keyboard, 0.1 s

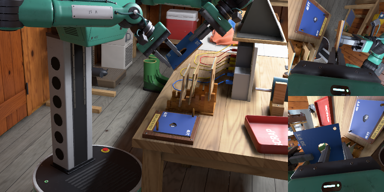R 111 368 1289, 73 68 7, -68 73 -6, 39. L 179 305 1314, -68 73 -7, -72 -69 -7, 6. Base. Camera 612, 1 37 93, 100 -4 0

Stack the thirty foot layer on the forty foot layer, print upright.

R> x39 L> z14
